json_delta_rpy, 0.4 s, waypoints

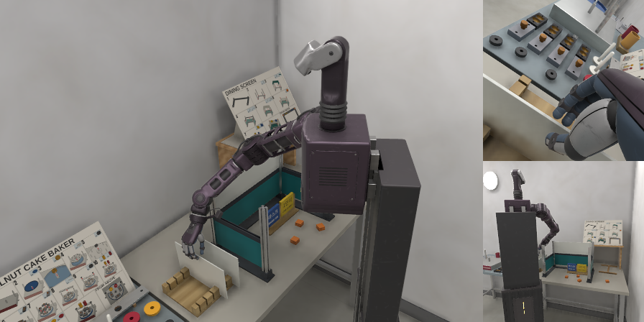R 496 -110 151, -17 7 -98, 49 87 -2, 16, tips 12 25 104, 18 54 105, 4 54 105, -10 54 102, -24 55 92. Base. Camera 73 937 1157, 19 -85 -50, -98 -18 -7

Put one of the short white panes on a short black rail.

{"arm": {"position": {"x": 0.6, "y": -0.3, "z": -8.7}, "rotation": {"roll": -0.1, "pitch": -0.2, "yaw": -0.1}, "thumb": {"thumb_x": -0.1, "thumb_y": 0.7, "thumb_z": 0.0}, "index": {"index_x": 0.0, "index_y": -0.3, "index_z": 0.2}, "middle": {"middle_x": 0.0, "middle_y": 0.5, "middle_z": 0.0}, "ring": {"ring_x": 0.0, "ring_y": -0.8, "ring_z": 0.3}, "little": {"little_x": 0.1, "little_y": -0.4, "little_z": 0.0}}, "base": {"forward": -0.1, "left": -0.1, "turn_left": 0.0}}
